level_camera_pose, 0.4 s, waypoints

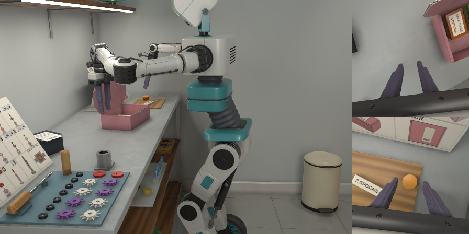R -213 406 2387, -27 96 1, 5 1 100, 65. L -337 367 1592, 0 100 0, 54 0 84, 35. Base. Camera 512, -1 25 97, 100 3 0
R447602847473596501505501600065 L416592648500600500554500584035 B500500500

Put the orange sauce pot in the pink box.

R447620847472596501505500600065
